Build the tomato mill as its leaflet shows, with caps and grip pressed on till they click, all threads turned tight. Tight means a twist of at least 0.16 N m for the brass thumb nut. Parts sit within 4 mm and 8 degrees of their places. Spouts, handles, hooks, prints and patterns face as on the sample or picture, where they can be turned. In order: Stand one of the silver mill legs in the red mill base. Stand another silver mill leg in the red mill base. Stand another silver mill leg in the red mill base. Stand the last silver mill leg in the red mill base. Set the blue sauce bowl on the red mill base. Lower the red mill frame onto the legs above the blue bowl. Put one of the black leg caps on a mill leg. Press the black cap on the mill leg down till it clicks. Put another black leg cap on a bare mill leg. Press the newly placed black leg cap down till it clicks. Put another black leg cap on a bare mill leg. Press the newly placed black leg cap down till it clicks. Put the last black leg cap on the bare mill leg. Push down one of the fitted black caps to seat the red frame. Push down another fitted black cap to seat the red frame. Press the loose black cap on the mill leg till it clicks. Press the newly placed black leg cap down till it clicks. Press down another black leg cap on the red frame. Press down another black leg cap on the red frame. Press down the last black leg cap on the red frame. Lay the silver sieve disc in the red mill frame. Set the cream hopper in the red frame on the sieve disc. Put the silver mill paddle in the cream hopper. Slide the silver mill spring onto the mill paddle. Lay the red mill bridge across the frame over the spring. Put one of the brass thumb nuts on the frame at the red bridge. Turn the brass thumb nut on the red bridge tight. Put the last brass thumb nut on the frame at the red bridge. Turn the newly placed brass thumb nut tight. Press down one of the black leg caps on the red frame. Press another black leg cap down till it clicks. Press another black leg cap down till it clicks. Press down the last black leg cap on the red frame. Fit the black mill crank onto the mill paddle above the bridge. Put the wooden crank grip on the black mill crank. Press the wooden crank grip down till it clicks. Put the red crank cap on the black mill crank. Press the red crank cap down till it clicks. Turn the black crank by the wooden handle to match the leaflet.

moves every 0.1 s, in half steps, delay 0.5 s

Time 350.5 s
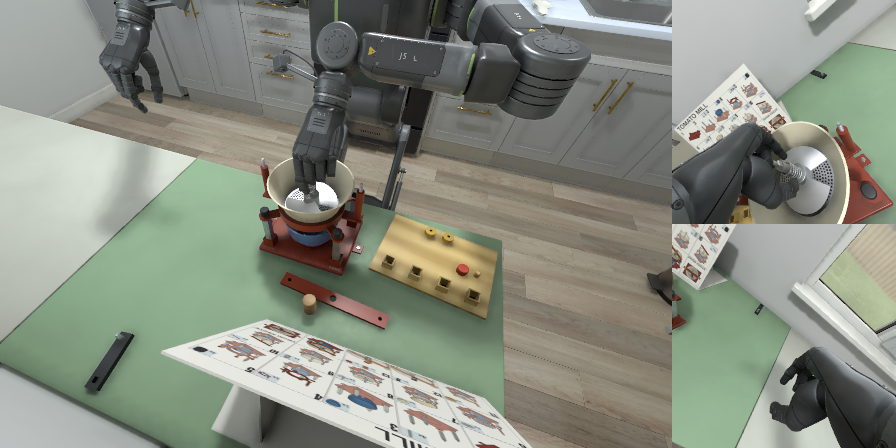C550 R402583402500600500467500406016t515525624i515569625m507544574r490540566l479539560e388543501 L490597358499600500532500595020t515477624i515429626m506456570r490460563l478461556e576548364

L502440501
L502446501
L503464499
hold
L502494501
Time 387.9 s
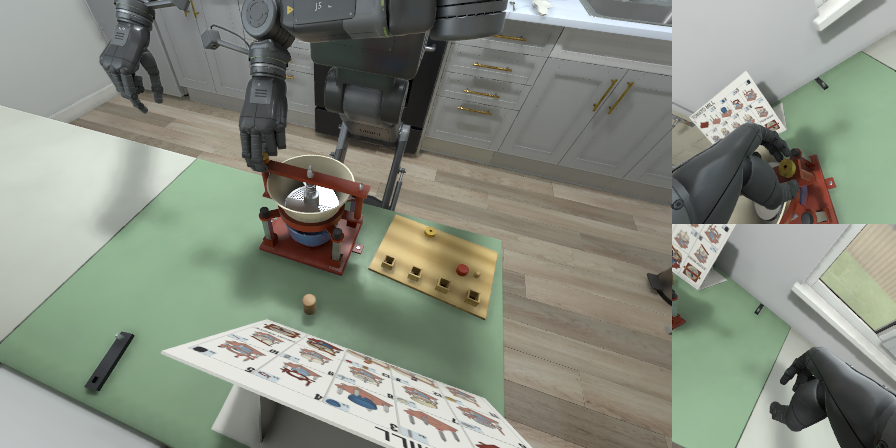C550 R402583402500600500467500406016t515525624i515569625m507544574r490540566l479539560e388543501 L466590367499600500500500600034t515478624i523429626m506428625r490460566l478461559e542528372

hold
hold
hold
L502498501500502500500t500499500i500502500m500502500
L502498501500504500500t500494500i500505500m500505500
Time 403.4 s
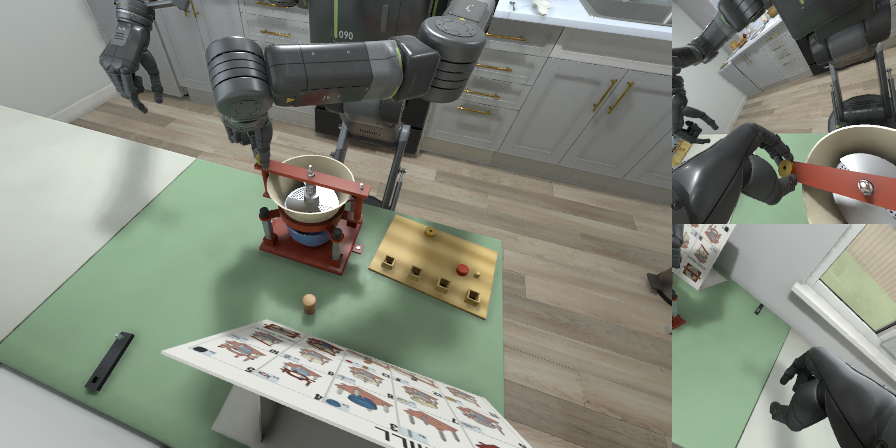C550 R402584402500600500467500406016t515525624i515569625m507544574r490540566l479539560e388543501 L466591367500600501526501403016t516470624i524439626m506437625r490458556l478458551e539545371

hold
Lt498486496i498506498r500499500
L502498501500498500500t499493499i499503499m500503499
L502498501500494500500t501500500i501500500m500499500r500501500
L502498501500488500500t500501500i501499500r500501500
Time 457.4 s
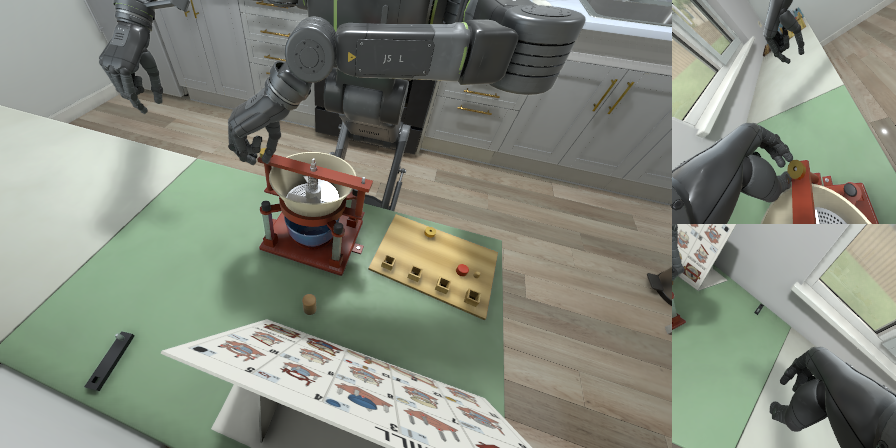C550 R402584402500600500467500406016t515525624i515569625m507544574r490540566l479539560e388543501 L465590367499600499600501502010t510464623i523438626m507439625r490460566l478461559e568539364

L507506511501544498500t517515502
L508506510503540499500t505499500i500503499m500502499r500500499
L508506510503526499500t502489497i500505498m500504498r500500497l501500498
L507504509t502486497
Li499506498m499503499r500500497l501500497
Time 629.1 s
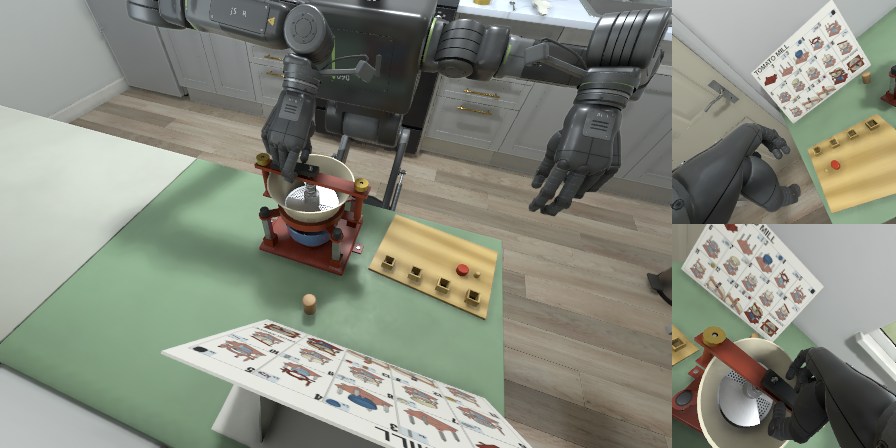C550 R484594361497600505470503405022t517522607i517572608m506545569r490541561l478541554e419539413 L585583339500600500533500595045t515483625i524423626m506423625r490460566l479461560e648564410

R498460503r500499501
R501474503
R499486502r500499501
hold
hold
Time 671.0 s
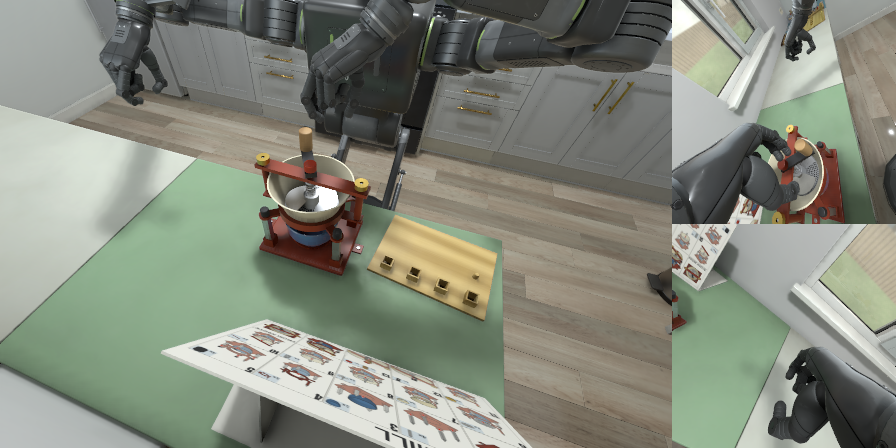C550 R402583402500600500467500405020t517523606i517572608m506544574r490540566l478539559e387562495 L502568372499600500598501520037t515480624i524427626m507427625r490460566l478461559e601533370

L613498475e574542559
L608500476e564534560
L597500479
L572498485
L548498489
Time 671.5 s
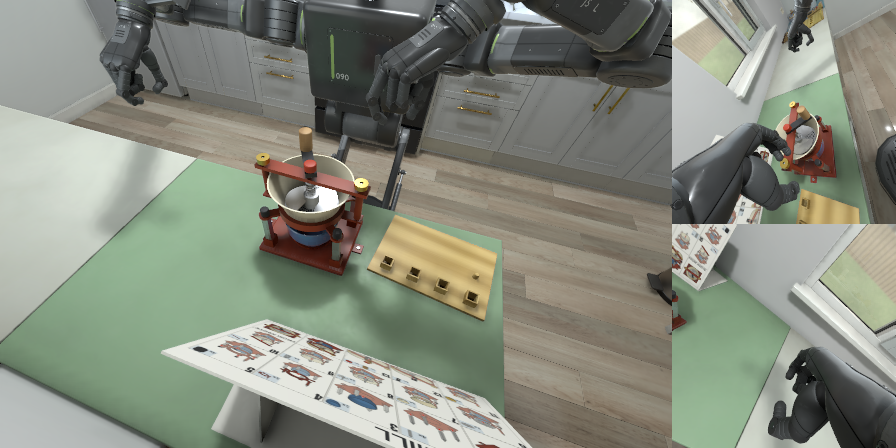C550 R402583402500600500467500406020t517523606i517572608m506544574r490540566l478539559e387562495 L529565366499600500598501520037t515480624i524427626m507427625r490460566l478461559e623543380

L525498494
hold
hold
hold
hold
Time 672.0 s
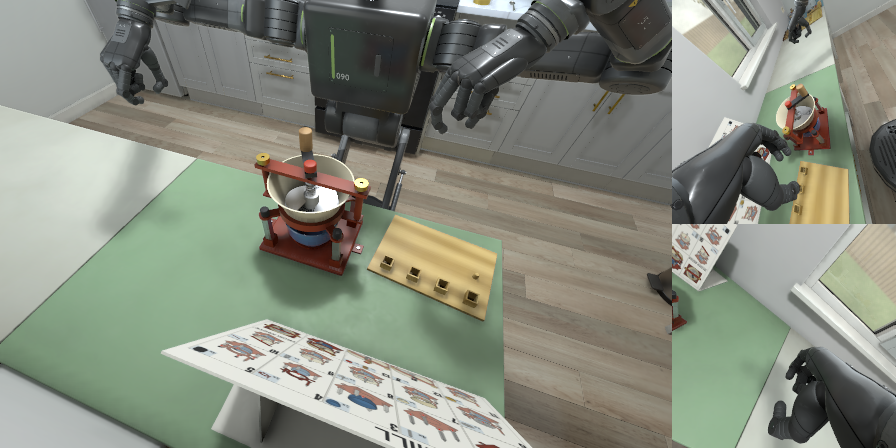C550 R402582402500600500467500406020t517523606i517572608m506544574r490540566l478539559e387562495 L551566361499600500598501520037t515480624i524427626m507427625r490460566l478461559e638551393

hold
hold
L497500501
hold
hold
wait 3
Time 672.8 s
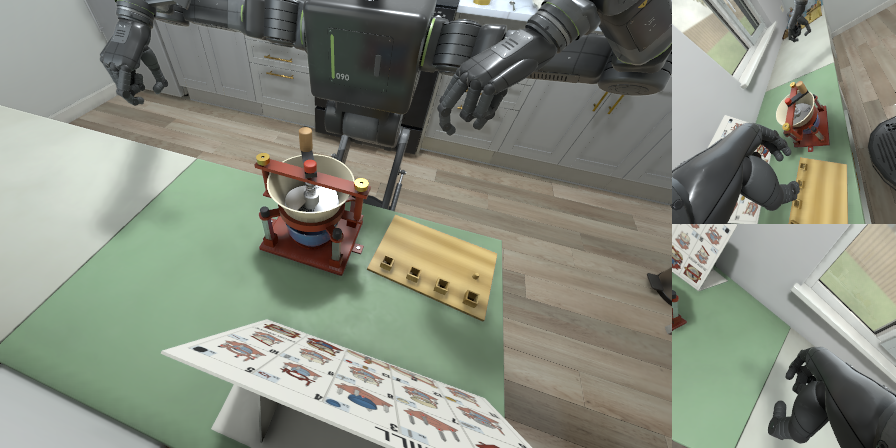C550 R402583402500600500467500406020t517523606i517572608m506544574r490540566l478539559e387562495 L553565360500600500598500520037t515480624i524427626m507427625r490460566l478461559e639552394

hold
hold
hold
hold
hold
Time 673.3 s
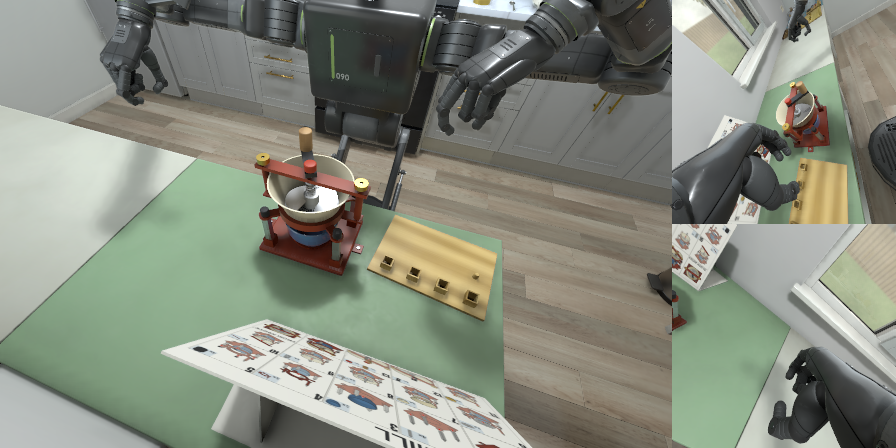C550 R402583402500600500467500406020t517523606i517572608m506544574r490540566l478539559e387562495 L553566360500600500598500520037t515480624i524427626m507427625r490460566l478461559e639552394

hold
hold
hold
hold
hold
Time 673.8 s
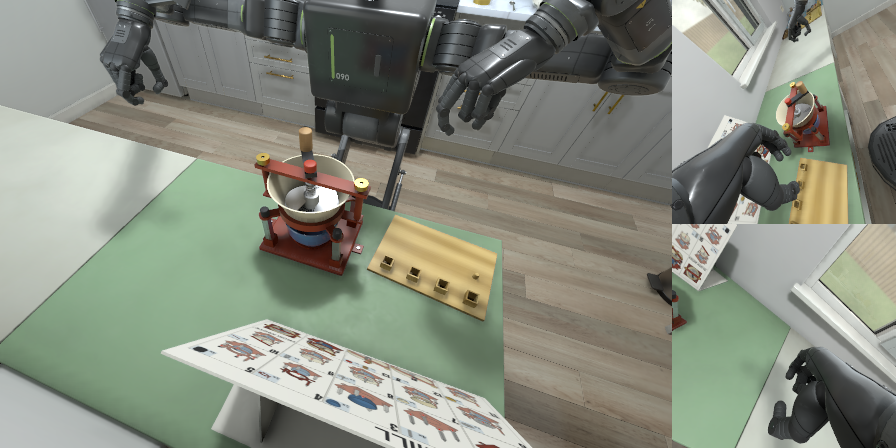C550 R402583402500600500467500406020t517523606i517572608m506544574r490540566l478539559e387562495 L553566360500600500598500520037t515480624i524427626m507427625r490460566l478461559e639552394

done
